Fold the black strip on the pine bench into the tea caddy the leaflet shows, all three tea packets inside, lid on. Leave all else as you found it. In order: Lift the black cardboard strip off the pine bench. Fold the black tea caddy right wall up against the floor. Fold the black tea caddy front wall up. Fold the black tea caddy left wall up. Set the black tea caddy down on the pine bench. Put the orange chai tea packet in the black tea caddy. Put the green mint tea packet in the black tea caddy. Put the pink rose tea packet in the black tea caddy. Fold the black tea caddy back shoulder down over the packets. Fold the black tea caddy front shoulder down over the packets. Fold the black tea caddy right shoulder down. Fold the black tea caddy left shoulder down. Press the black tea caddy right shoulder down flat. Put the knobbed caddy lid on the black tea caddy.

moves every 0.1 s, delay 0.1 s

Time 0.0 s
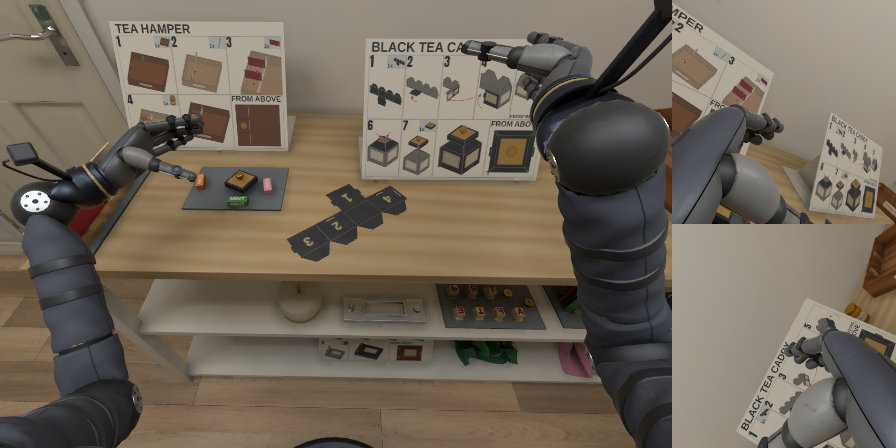C547 R555534360451500587587510549096t515488623i521606624m504606625r487607622l472604602e596599288 L439575362597514518513531406096t515512623i521394624m504394625r487393622l472396602e421624272

hold
Lm500502500
Li498500500m500519499r500511501l500502501
Li496500500m500544485r500542494l502524507
Li495500500m502555462r502564467l506554496
Lm502541456r503551448l507561468
Li498500500m502518469l504538454
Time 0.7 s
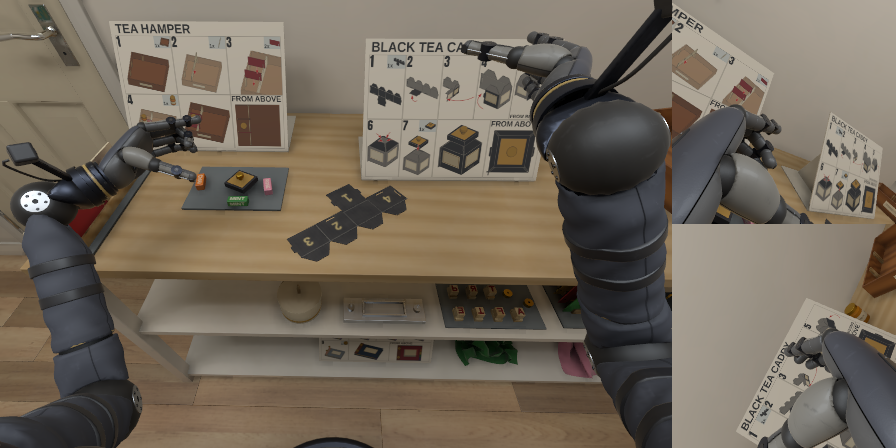C547 R555534360451500587587510549096t515488623i521606624m504606625r487607622l472604602e596599288 L439575362597514518513531406076t515512623i517395624m505447600r488450603l476437606e421624272

Lr501504479l502512463
Lm500501493l500500483
Lt500499500i500501500r500500495l501500494
L505501501500502502500t500491501i500509501
L512503503500504504500t500487501i500512501
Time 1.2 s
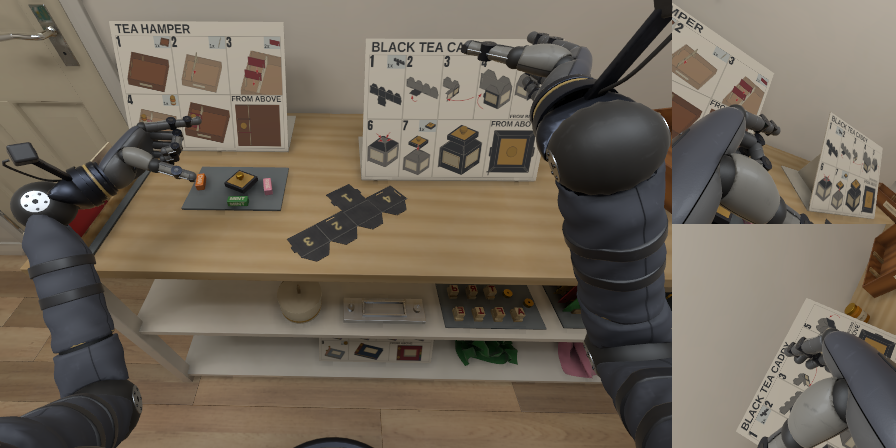C547 R555534360451500587587510549096t515488623i521606624m504606625r487607622l472604602e596599288 L440575362597515518513531406070t515511623i516396624m506456575r490461568l479462560e421624272

L522505507501508508500t500485501i500515501
L534508511501512513500t500487500i500514500
L543510513501514517500t500498500i500503500
L548512514501516519500t500487500i500512500m500500498r500499498l500499499
L551513514502517519500t500495500i500503500m500500499r500499500l500499500
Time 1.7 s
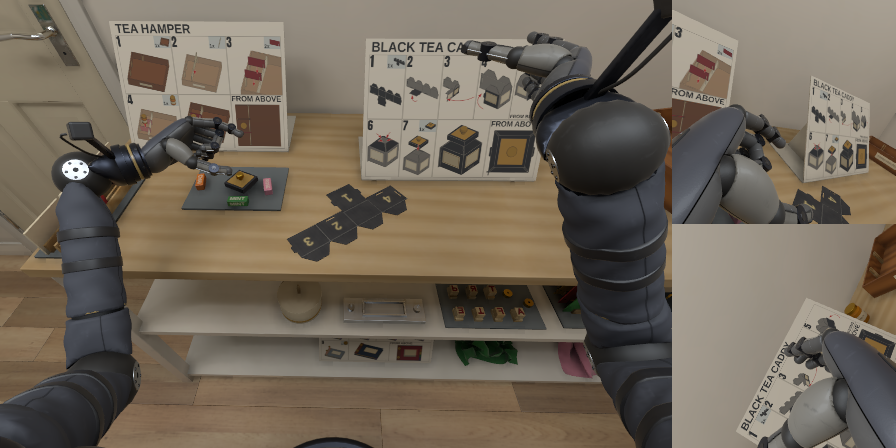C547 R555534360451500587587510549096t515488623i521606624m504606625r487607622l472604602e596599288 L457580367593536498486532406045t515495624i516414625m506457575r490460566l479461559e419619280

L552513514502517519500t500488500i500512500m500500499r500500499
L552512514501517520500t500501500i500498500m500500501r500500501l500500501
L553512515501517520500
L553513515502517520500
L553513514502517520500
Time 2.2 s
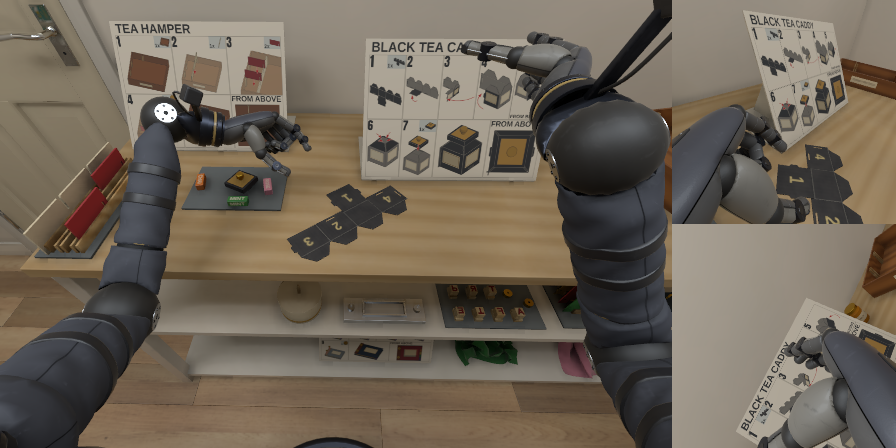C547 R555534360451500587587510549096t515488623i521606624m504606625r487607622l472604602e596599288 L484588374569566471446520418035t515488625i516419625m506457574r490460566l479461559e424605301

L552514513502516519500
L549516512502515517500
L540519509502513514500
L528522506501509510500
L515521504501504506500
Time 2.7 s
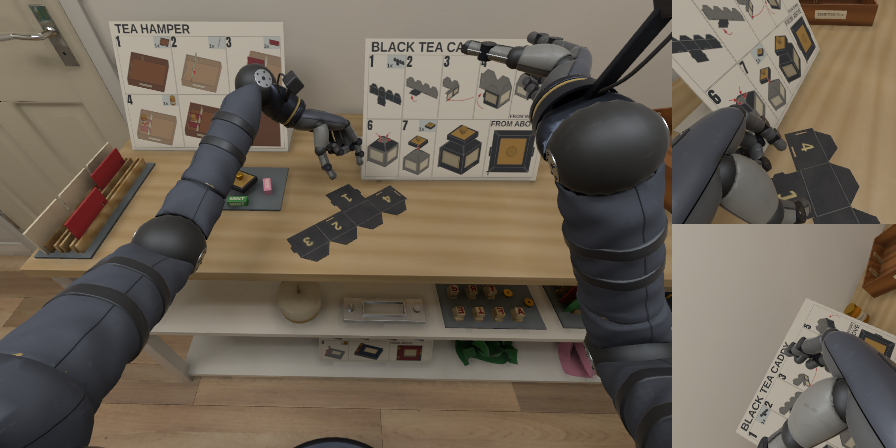C547 R555534360451500587587510549096t515488623i521606624m504606625r487607622l472604602e596599288 L507598381535583457422501438037t515489625i516418625m506456574r490460566l479461560e442587317

L505517502501501502500
L501511500
hold
hold
hold
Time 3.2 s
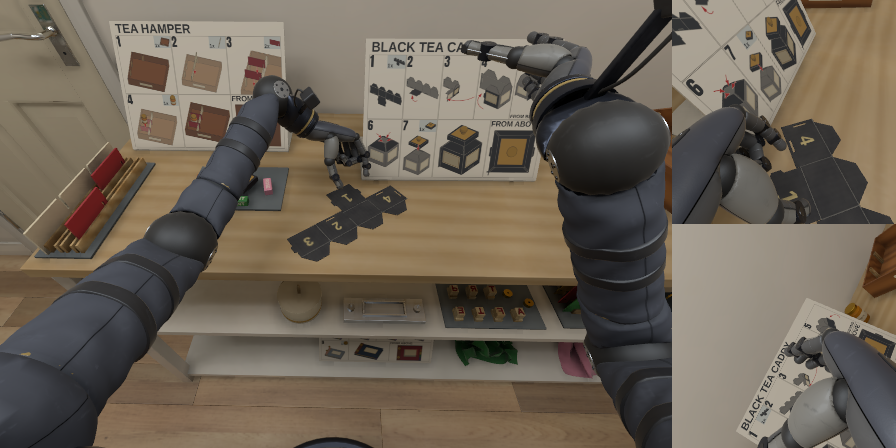C547 R555534360451500587587510549096t515488623i521606624m504606625r487607622l472604602e596599288 L509605381531585457420499439037t515489625i516418625m506456574r490460566l479461560e447586318

L500501500
L499509498
L498517495
L497522495
L498523496
L499519498
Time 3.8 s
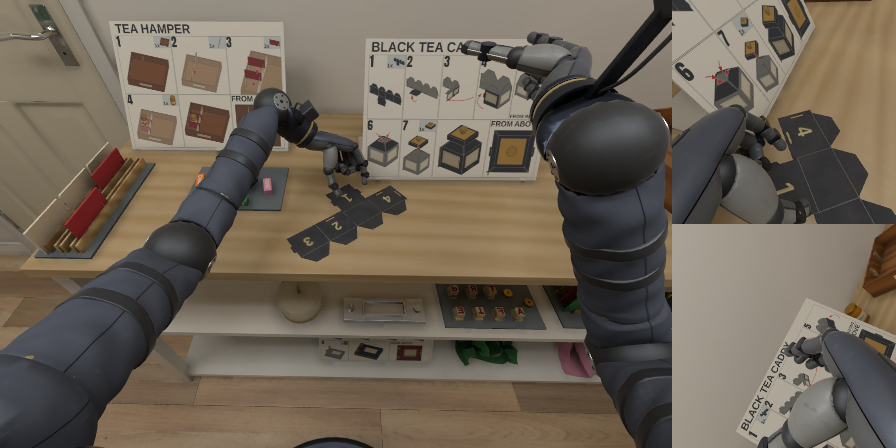C547 R555534360451500587587510549096t515488623i521606624m504606625r487607622l472604602e596599288 L509611380532585457421499439037t515489625i516418625m506456574r490460566l479461560e446590316

L500514499
L501510499
L500508500
Li499499500
Lt499496500i499504500
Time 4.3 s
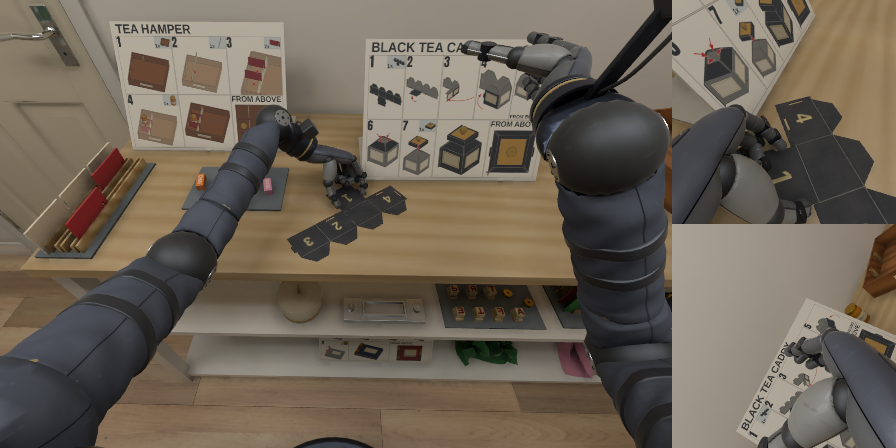C547 R555534360451500587587510549096t515488623i521606624m504606625r487607622l472604602e596599288 L509617380532585457421499439037t516489624i516418625m506456574r490460566l479461560e446592315

Lt499488500i499512500
hold
Lt498489500i499512500
L499507499t498499499i499503499
Lt499495499i500507499m500500499r500500498l500500499
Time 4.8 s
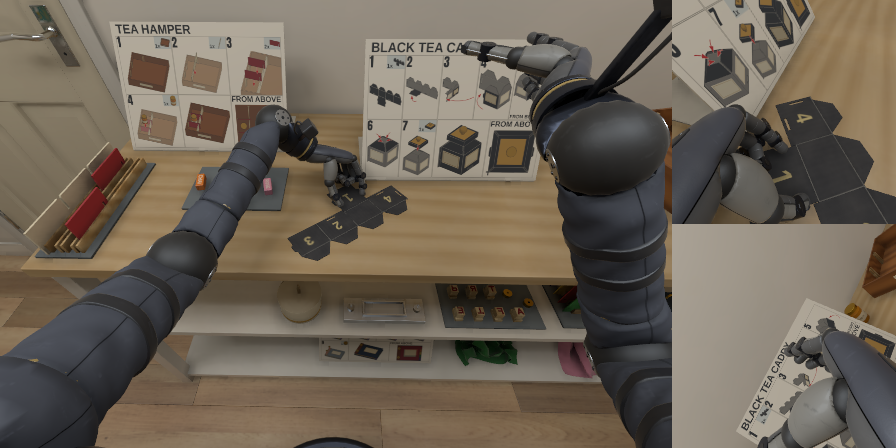C547 R555534360451500587587510549096t515488623i521606624m504606625r487607622l472604602e596599289 L509617380532585458420500439030t516484625i515421626m506456574r490460566l479461560e446592315

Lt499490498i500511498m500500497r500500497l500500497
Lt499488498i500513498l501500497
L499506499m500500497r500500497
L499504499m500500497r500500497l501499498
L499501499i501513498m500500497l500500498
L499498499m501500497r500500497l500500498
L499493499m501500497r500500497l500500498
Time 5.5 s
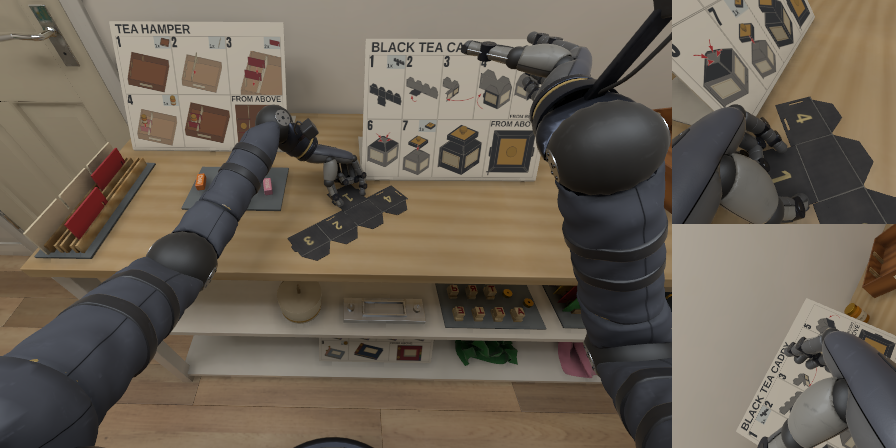C547 R555534360451500587587510549096t515488623i521606624m504606625r487607622l472604602e596599288 L509617380532585458421500439030t516484624i515421626m506456569r490460561l479460555e446593315

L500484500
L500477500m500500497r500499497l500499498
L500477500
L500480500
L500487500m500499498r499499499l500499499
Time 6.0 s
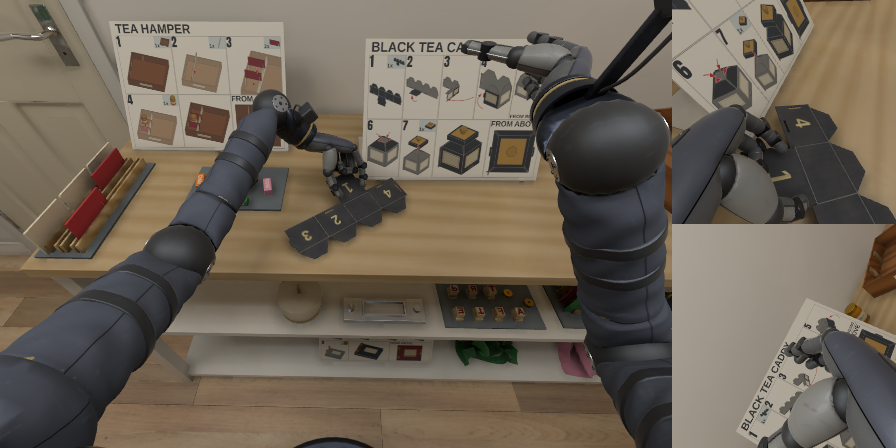C547 R555534360451500587587510549096t515488623i521606624m504606625r487607622l472604602e596599288 L508609379532585457421499439031t515485624i515422626m507456565r491459557l479459552e445590316

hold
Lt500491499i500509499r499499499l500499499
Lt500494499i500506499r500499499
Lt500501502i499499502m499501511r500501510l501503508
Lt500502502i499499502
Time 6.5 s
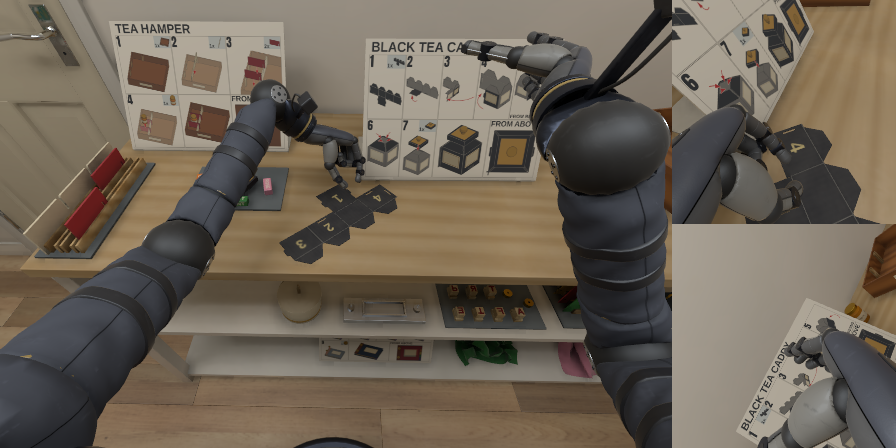C547 R555534360451500587587510549096t515488623i521606624m504606625r487607622l472604602e596599288 L508606379532585457421499439009t515470623i516437624m507455563r490458556l478458551e446589317

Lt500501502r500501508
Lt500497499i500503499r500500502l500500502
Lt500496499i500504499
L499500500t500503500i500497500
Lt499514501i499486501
